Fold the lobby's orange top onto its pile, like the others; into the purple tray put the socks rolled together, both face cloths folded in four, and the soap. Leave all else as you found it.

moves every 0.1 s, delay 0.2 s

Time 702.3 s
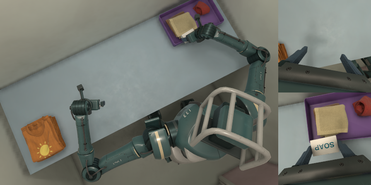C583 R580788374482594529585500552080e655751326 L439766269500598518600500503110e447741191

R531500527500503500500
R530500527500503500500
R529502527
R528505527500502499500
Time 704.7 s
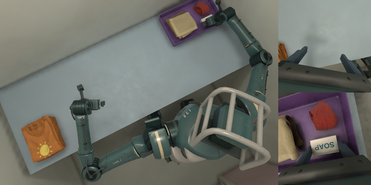C583 R613810405485594531589500545080e658756323 L439766269500598518600500503110e447741191

R500500500
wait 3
R500500500
R500501500
R500503500
R500505500500500501500
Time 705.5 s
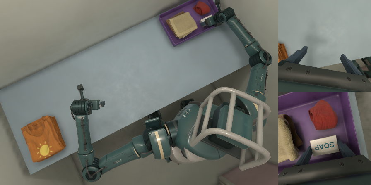C583 R613811405485594531589499545080e658756324 L439766269500598517600500503110e447741191

R500505500
R500500500500500500500
hold
hold
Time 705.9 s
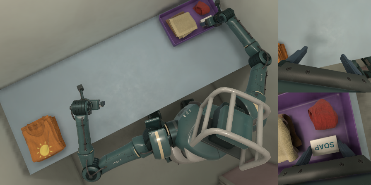C583 R613812405484594531589500545080e658757323 L439766269500598518600500503110e447741191

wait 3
R500500499500500500513
hold
R501501500
hold
